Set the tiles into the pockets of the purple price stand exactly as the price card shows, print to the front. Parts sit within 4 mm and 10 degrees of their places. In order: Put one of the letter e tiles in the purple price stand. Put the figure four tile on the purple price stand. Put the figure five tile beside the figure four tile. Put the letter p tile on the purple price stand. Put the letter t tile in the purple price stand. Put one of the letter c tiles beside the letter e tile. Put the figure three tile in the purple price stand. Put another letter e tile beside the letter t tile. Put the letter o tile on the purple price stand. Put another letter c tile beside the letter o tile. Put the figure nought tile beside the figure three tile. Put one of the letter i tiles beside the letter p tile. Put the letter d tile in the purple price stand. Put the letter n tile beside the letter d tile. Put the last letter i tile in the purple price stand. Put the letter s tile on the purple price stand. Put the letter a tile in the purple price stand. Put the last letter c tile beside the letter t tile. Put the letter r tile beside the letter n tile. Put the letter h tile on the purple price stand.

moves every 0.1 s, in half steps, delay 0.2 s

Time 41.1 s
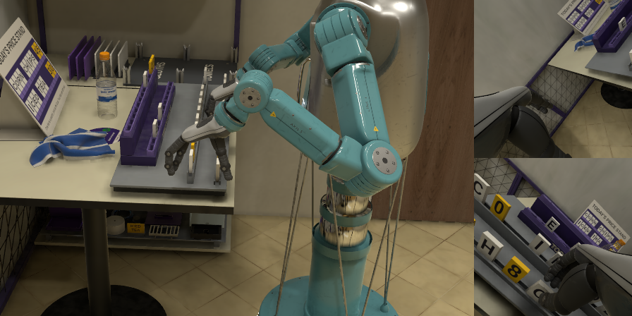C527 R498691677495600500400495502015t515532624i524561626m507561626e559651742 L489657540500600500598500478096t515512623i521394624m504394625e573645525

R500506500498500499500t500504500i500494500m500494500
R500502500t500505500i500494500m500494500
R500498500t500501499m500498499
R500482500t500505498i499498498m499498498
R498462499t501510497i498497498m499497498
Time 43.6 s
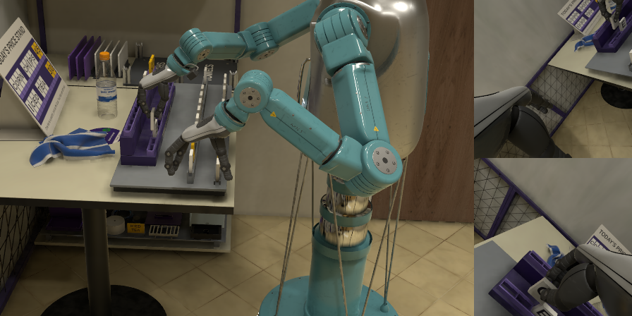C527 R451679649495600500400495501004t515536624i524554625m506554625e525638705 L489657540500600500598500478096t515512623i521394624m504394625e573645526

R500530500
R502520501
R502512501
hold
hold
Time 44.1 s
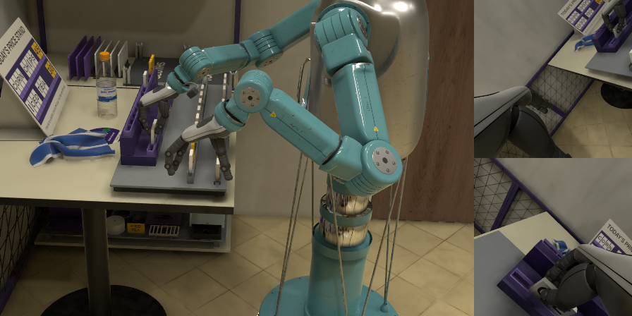C527 R451685649494600500400494501004t515536624i524554625m506554625e527641704 L489657540500600500598500478096t515512623i521394624m504394625e573645526

hold
Rt500506498i499498499m500498499
R498500499t499500500i500499500m500499500
Rt500499500i500501500m500501500
R500500500t500498500i500502500m500502500
R500498500t500498500i500503500m500502500
R500494500t500497500i500503500m500503500
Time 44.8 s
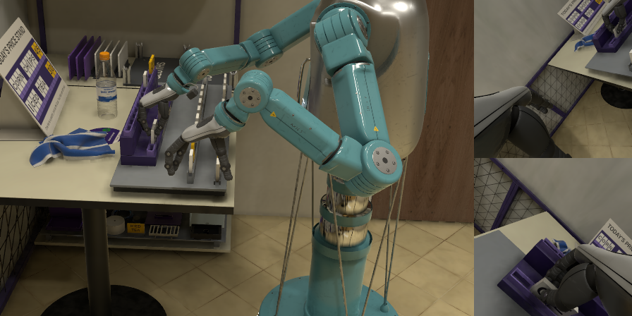C527 R451685649494600500400494501006t515534624i524555626m507555626e527641704 L489657540500600500598500478096t515512623i521394624m504394625e573645526

R500482500t500493500i500509500m500509500
R503472500t500495500
R515464496
R535462488e498496513
R562466478m500501500
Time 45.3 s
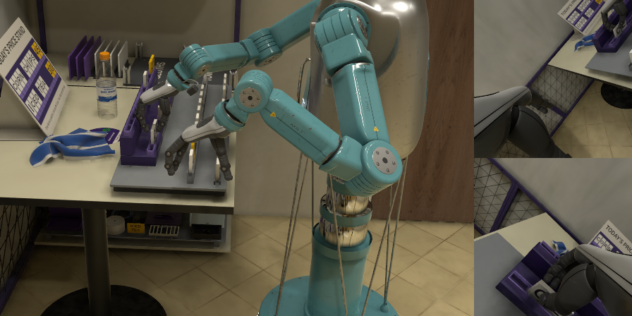C527 R451681649494600500400494501021t515528624i524564625m507564626e526640705 L489657540500600500598500478096t515512623i521394624m504394625e573645526

R583472470
R593484466
R597496464
R597510464e523528489
R596520465e524528487
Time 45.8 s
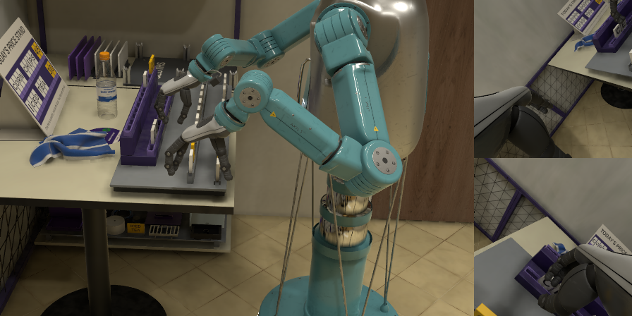C527 R470674642494600499400494501023t515528624i524566626m507566626e530645706 L489657540500600500598500478096t515512623i521394624m504394625e573645525

R590534466e529532484
R581544469e534532483
R560546479501502498500e528526488
R534540487
R513524495
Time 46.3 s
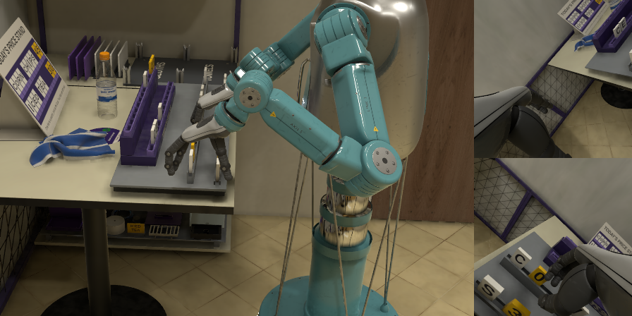C527 R494681634494600500400494501023t515528624i524566626m507566626e538653703 L489657540500600500598500478096t515512623i521394624m504394625e573645525

R504508498
hold
hold
R500520500t500503500i500497500m500497500
R501538498t500506500i500495500m500494500
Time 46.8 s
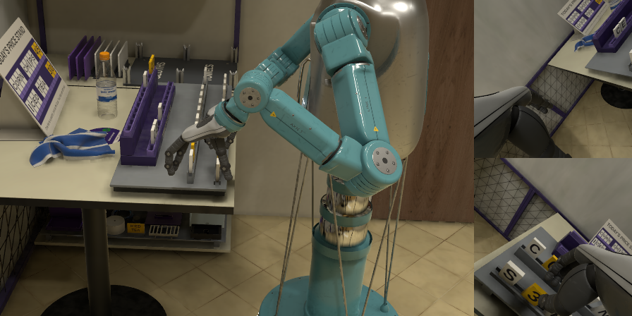C527 R497686633494600500400494502023t515528624i524566626m507566626e539654703 L489657540500600500598500478096t515512623i521394624m504394625e573645525

R501536498i500495500
R500522500t500505500i500494500m500494500
R500512500t500505500i500494500m500494500
Rt500504500i500494500m500494500
Rt500505500i500494500m500494500
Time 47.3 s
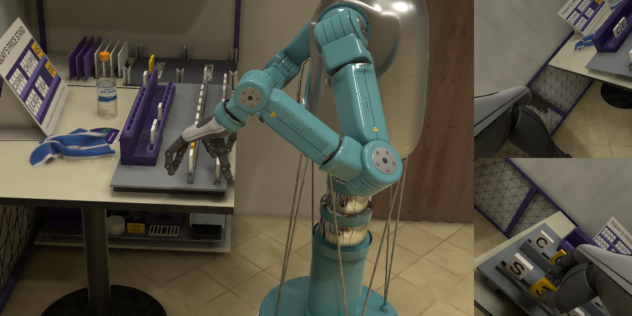C527 R497693632495600500400495502009t515535624i524558626m507558626e542656703 L489657540500600500598500478096t515512623i521394624m504394625e573645525

R500496500t500501499i500498499m500498499
R500482500t501506498i499498499m499498498
R499460502t501510496i499497498m499496497
R495436511t501512496i499496498
R490422525i499495498m500495498e472476515
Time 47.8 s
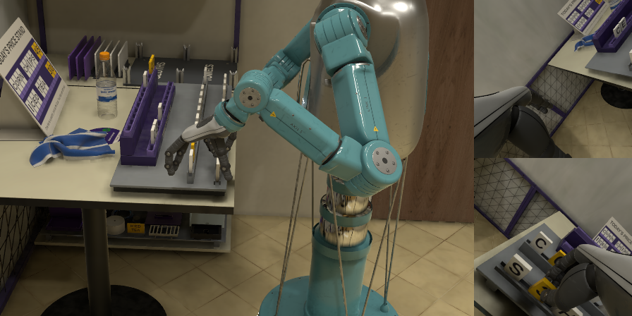C527 R497689633494600500400494502005t515536624i524555626m506555625e541655703 L489657540500600500598500478096t515512623i521394624m504394625e573645525

R482420549e472472536
R473426572
R469438588
R465450598
R461462603
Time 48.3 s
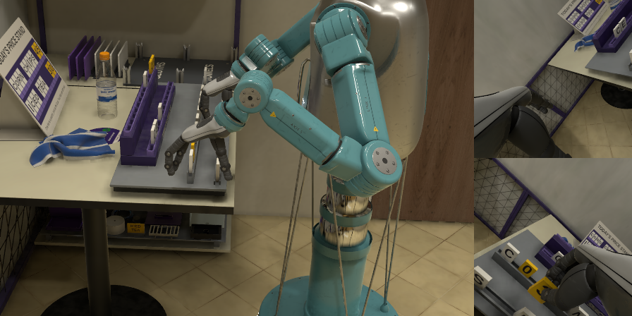C527 R491668650494600500400494502004t515537624i524555625m507555625e535649713 L489657540500600500598500478096t515512623i521394624m504394625e573645525

R460472604e514470586
R460480607e522470587
R462482608e528472581
R462488608e533474575
R459492609
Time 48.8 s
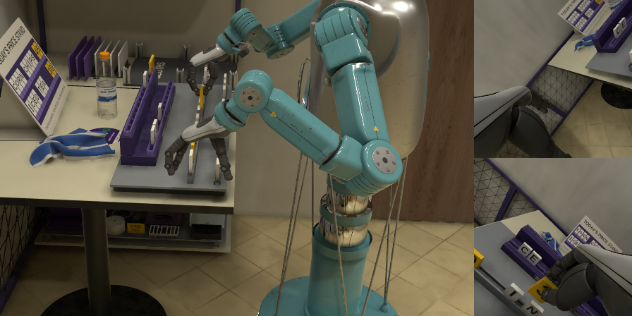C527 R480661678495600500400495502004t515537624i524555625m507555625e540642735 L489658540500600500598500478096t515512623i521394624m504394625e573645526

R459496609
R459500609
R461504610
R461506610
R459510609
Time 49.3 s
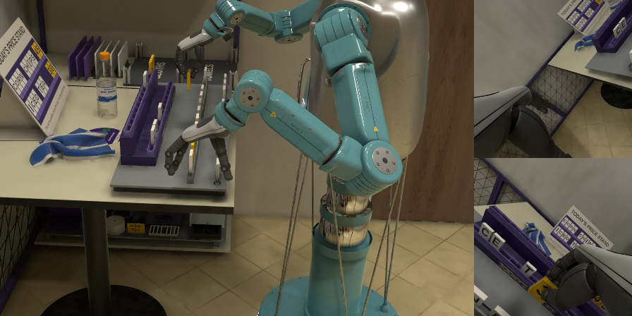C527 R470661704495600500400495502004t515537624i524555625m507555625e549635751 L489657540500600500598500478096t515512623i521394624m504394625e573645526

R459512609
R460514607
R460518607
R460524607
R464526602
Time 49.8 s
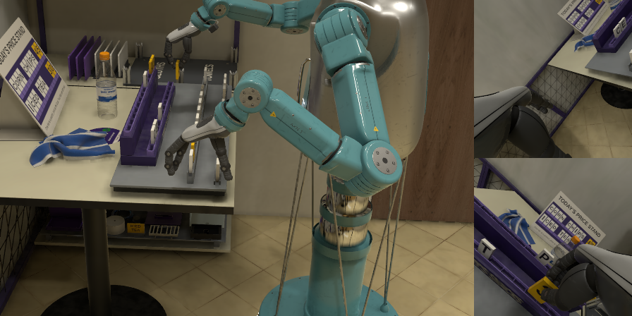C527 R459664733495600500400495502004t515537624i524555625m507555625e553630757 L489657540500600500598500478096t515512623i521394624m504394625e573645526

R470524584
R479518561
R490512532
hold
hold
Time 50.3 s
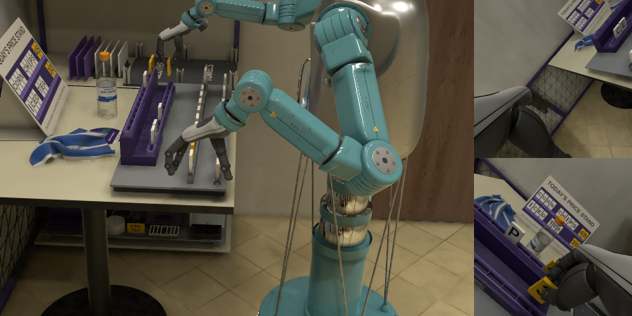C527 R452670752495600500400495502004t515537624i524555625m507555625e551628757 L489657540500600500598500478096t515512623i521394624m504394625e573645526

hold
R501536498500498503500e506508499
R502568497502496504500
R501570498502498504500
R500548497
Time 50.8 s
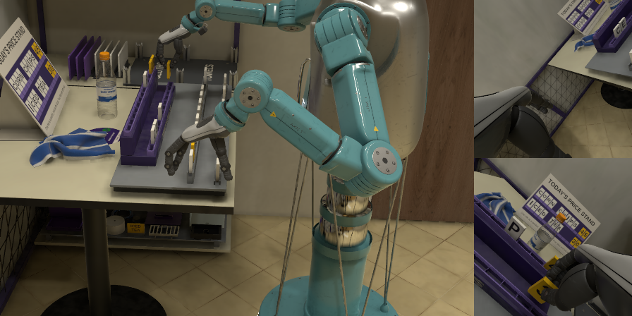C527 R453679752493600501400493500004t515537624i524555625m507555625e552630756 L489657540500600500598500478096t515512623i521394624m504394625e573645525

R500530500
R502520501
R500510500
hold
hold
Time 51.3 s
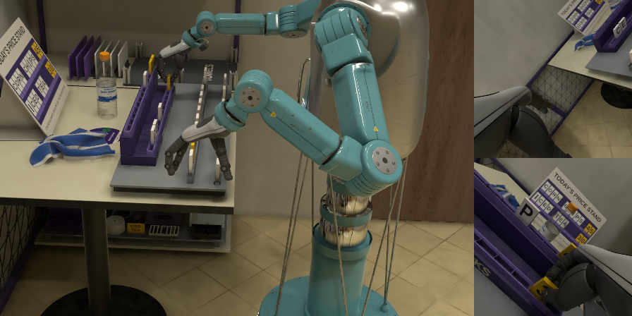C527 R452685752492600501400492500004t515537624i524555625m507555625e552634754 L489657540500600500598500478096t515512623i521394624m504394625e573645526

hold
R500500500t500505499i499497499m500497499
R500502500t500501500i500499500m500499500
Rt500499500i500501500m500501500
Rt500499500i500502500m500502500
R500498500t500498500i500503500m500503500
R500494500t500497500i500503500m500503500
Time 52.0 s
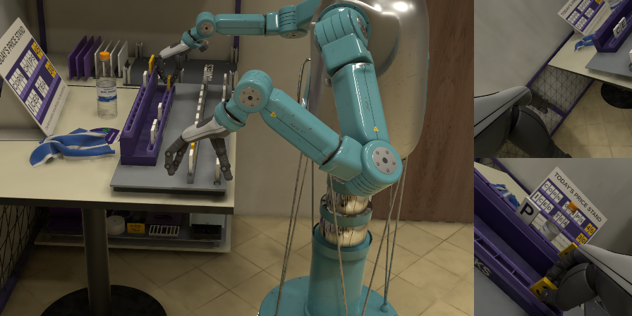C527 R452685752492600501400492500007t515535624i524557625m507557626e552634754 L489657540500600500598500478096t515512623i521394624m504394625e573645526

R500482500t500493500i500508500m500509500
R502472501
R514462505
R532458510498500499500
R559464520i500501500
